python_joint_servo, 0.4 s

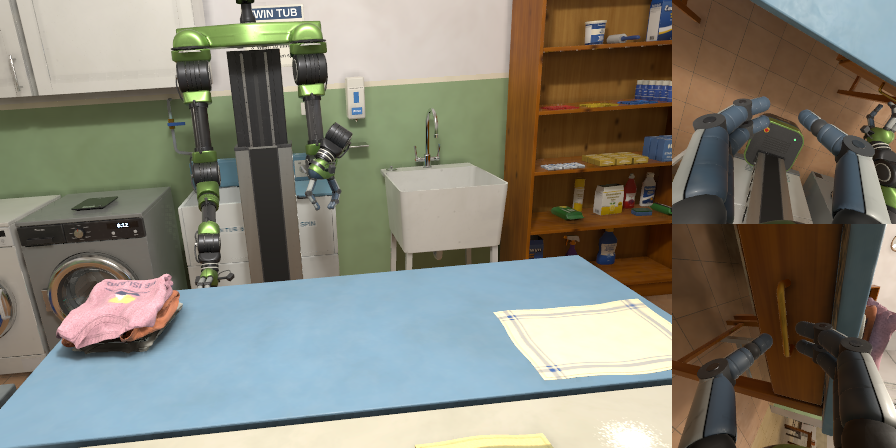R joints -6 4 59 -6 -32 10, 625 -187 768, 95 0 -31, 31 0 95, 25, tips 0 -21 145, 12 21 146, -12 21 146. L joints 11 1 121 43 -98 109, 509 221 1032, 25 0 -97, 32 -94 8, 31, tips 0 25 145, 12 -23 146, -12 -23 147. Torso joints 722. Base. Camera 2039 145 1458, -95 7 -31, 9 99 -6
right.servo_j([-0.096, 0.078, 1.026, -0.098, -0.554, 0.170])
right.gripper.move(0.025)
right.move_thumb(0.000, -0.021, 0.145)
right.move_index(0.012, 0.021, 0.146)
right.move_middle(-0.012, 0.021, 0.146)
left.servo_j([0.188, 0.023, 2.118, 0.743, -1.708, 1.907])
left.gripper.move(0.031)
left.move_thumb(0.000, 0.025, 0.145)
left.move_index(0.012, -0.023, 0.146)
left.move_middle(-0.012, -0.023, 0.147)
torso.move(0.722)
base.move(0.000, 0.000, 0.000)

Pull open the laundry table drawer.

right.servo_j([-0.095, 0.113, 0.973, -0.100, -0.536, 0.171])
right.gripper.move(0.026)
right.move_thumb(0.000, -0.022, 0.145)
right.move_index(0.012, 0.022, 0.146)
left.move_index(0.012, -0.023, 0.147)
left.move_middle(-0.012, -0.024, 0.147)
